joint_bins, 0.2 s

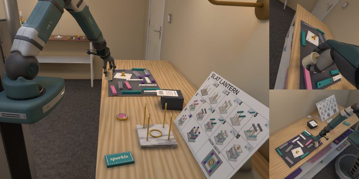R joints -67 33 107 3 0, 274 545 108, 0 0 -100, 39 92 0, 38, tips 15 19 124, 21 73 125, 4 72 125. Torso joints 615. Base. Camera 524 -716 545, -6 92 -39, 100 8 5

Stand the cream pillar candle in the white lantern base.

128 128 128 128 128 63 128 128 128 128 128 128 128 128 128 128 125 128 117
